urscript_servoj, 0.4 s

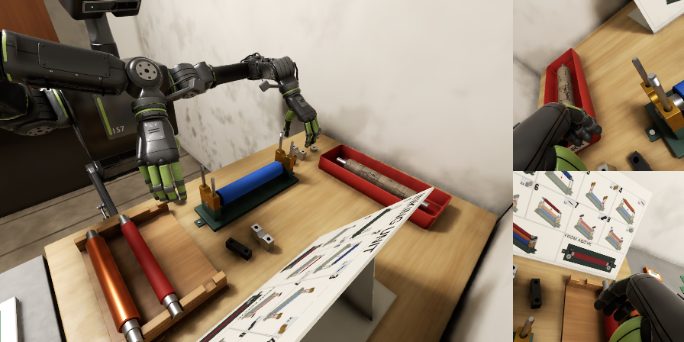R joints 131 18 -111 111 -95 82 -63, 462 -36 978, 10 7 -99, 90 -42 6, 61, tips 15 9 125, 21 84 125, 4 85 125, -12 85 122, -26 84 111. L joints 134 91 -119 119 77 -72 34, 419 407 914, -1 -1 -100, -100 -7 1, 73, tips 15 -3 124, 21 -91 125, 4 -91 125, -13 -92 122, -28 -93 108. Torso joints 284. Base. Camera 867 -193 1321, -59 55 -60, 67 75 3
servoj([2.2924, 0.3122, -1.9341, 1.9383, -1.6627, 1.4237, -1.1047]) # right
rq_move(94) # right
set_thumb([0.015, 0.009, 0.125]) # right
set_index([0.021, 0.084, 0.125]) # right
set_middle([0.004, 0.085, 0.125]) # right
set_ring([-0.012, 0.085, 0.122]) # right
set_little([-0.026, 0.084, 0.111]) # right
servoj([2.3360, 1.5862, -2.0833, 2.0791, 1.3444, -1.2560, 0.6001]) # left
rq_move(60) # left
set_thumb([0.015, -0.003, 0.124]) # left
set_index([0.021, -0.091, 0.125]) # left
set_middle([0.004, -0.091, 0.125]) # left
set_ring([-0.013, -0.092, 0.122]) # left
set_little([-0.028, -0.093, 0.108]) # left
set_torso([0.284])
set_base([0.000, 0.000, 0.0000])

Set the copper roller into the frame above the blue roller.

servoj([2.3022, 0.4112, -2.0139, 2.0060, -1.7134, 1.4986, -0.8571]) # right
rq_move(108) # right
set_thumb([0.015, 0.013, 0.124]) # right
set_index([0.021, 0.082, 0.125]) # right
set_middle([0.004, 0.083, 0.125]) # right
set_ring([-0.012, 0.083, 0.122]) # right
set_little([-0.027, 0.085, 0.109]) # right
servoj([2.2797, 1.7026, -2.0886, 2.0536, 1.3048, -1.2036, 0.4636]) # left
rq_move(56) # left
set_thumb([0.015, -0.002, 0.124]) # left
set_base([0.000, 0.000, -0.0003])
